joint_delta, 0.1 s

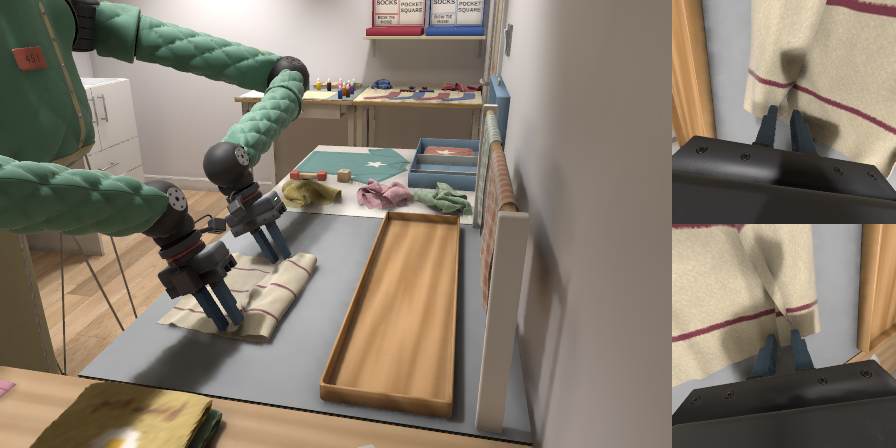R joints 82 69 -115 130 -145 62 -2, 612 -342 26, 47 -5 -88, 87 -13 47, 21. L joints 74 22 -103 115 -141 82 4, 641 -96 25, 46 -5 -88, -87 13 -47, 20. Torso joints 716. Base. Camera 875 -1063 494, -11 92 -38, 99 12 -1

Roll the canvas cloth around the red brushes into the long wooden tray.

R500503501506499503501500 L500500500505500504502500 B500500500
